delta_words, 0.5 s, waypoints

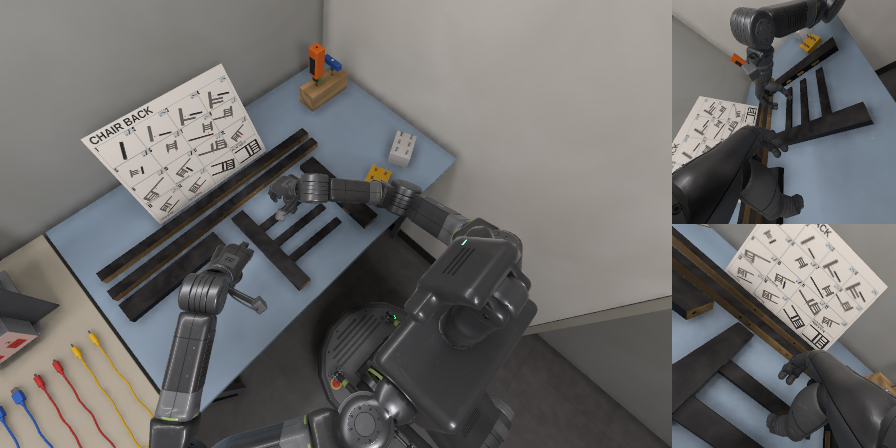R -100 874 475, -2 100 1, -75 -2 66, 51, tips 15 14 125, 24 80 126, 6 80 126, -10 40 66, -21 39 60. L -194 797 238, -19 98 5, -30 -1 -95, 63, tips 15 -9 124, 24 -87 126, 6 -86 126, -10 -40 66, -21 -39 59. Base. Camera 930, 6 90 43, 100 -7 0

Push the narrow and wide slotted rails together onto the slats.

R right 76 up 11 away 23 ccw 34 open 29t500485500i500515500m500514500r500500499l500500500 L right 78 down 59 away 80 tipnear 5 cw 26 tipright 10 close 1t500501500i500502500m500501500r500499500l500500501 B500500500
